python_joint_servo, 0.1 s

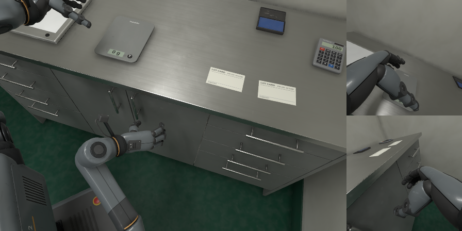R joints 49 16 -60 122 -5 -104 132, 502 113 850, 49 60 -63, 78 -63 1, 62, tips 16 7 124, 27 86 125, 6 86 125, -16 86 121. L joints -18 100 73 113 -110 98 -68, 448 385 1137, 81 -15 -57, -19 -98 -2, 96, tips 17 13 122, 29 -106 124, 6 -107 125, -18 -107 121. Torso joints 405. Camera 409 -226 1546, 23 43 -87, 89 -45 2
right.servo_j([0.860, 0.273, -1.054, 2.131, -0.089, -1.820, 2.306])
right.gripper.move(0.062)
right.move_thumb(0.016, 0.007, 0.124)
right.move_index(0.027, 0.086, 0.125)
right.move_middle(0.006, 0.086, 0.125)
right.move_ring(-0.016, 0.086, 0.121)
left.servo_j([-0.312, 1.743, 1.282, 1.969, -1.912, 1.707, -1.190])
left.gripper.move(0.096)
left.move_thumb(0.017, 0.013, 0.122)
left.move_index(0.029, -0.106, 0.124)
left.move_middle(0.006, -0.107, 0.125)
left.move_ring(-0.018, -0.107, 0.121)
torso.move(0.405)

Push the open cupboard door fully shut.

finish()
